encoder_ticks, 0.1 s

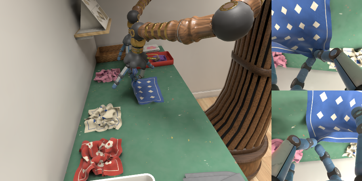R joints 43 80 -111 100 73 -56 10, 699 -132 163, 15 20 -97, 59 77 26, 0, tips 0 -13 176, 116 0 177, 0 6 172, -116 0 177. L joints 47 69 -102 100 65 -67 6, 698 138 162, 16 -20 -97, -60 75 -26, 0, tips 0 3 175, 146 0 158, 0 -16 175, -146 0 158. Torso joints 479. Base. Camera 706 1048 644, -1 -85 -52, -99 7 -10
2535,2955,782,3182,2877,1406,2158,0,0,-13,176,116,0,177,0,6,172,-116,0,177,2581,2836,883,3189,2789,1283,2121,0,0,3,175,146,0,158,0,-16,175,-146,0,158,479,0,0,2048

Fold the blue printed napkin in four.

2535,2953,767,3186,2864,1419,2170,0,0,0,167,116,0,177,0,-9,162,-115,0,177,2585,2834,867,3191,2781,1296,2128,1,0,1,173,146,0,158,0,-7,171,-146,0,157,479,0,0,2048
